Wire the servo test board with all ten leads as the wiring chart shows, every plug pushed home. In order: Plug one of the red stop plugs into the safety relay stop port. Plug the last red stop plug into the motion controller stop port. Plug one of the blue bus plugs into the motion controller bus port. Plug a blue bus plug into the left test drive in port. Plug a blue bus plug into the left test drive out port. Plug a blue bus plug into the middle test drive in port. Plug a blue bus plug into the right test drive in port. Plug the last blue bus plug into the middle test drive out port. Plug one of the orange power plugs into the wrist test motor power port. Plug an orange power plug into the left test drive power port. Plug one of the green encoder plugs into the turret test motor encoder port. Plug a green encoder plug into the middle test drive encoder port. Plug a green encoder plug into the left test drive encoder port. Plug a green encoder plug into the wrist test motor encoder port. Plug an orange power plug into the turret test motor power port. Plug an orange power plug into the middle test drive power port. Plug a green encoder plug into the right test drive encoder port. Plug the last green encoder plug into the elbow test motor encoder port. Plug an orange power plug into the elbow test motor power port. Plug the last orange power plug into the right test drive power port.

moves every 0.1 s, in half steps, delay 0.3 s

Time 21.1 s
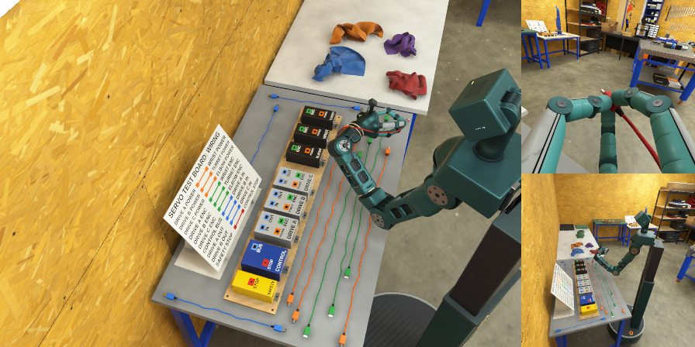C551 R604803543598513516510540409004t500496647i511507650m488507650e586837474

R493462475516498551500i476493485m524493485
R493456475515496548500i476493485m524493485
R489454476511494545500i476493485m524493485
R482454478511490541500i476493485m524493485
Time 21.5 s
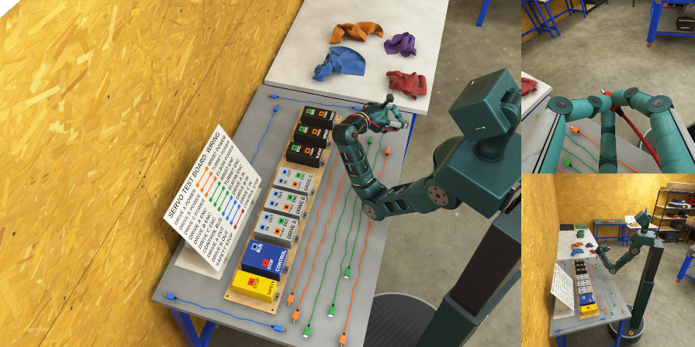C551 R602797537585548522492552415004t500496647i511507650m488507650e579832479

R475454478508488536500i476493485m524493485
R468454476507486533500i476493485m524493485
R459456477506482529500i476493485m524493485
R450460479506476523500i476493485m524493485
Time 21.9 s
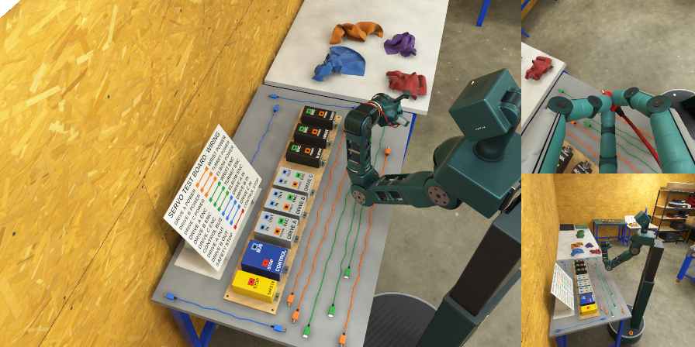C551 R598788533564570531480555419004t500496647i511507650m488507650e570823487

R443464481505474518500i476493485m524493485
R434466482505468516500i476493485m524493485
R429468485507464512500i476493485m524493485
R424472487506460506500i476493485m524493485
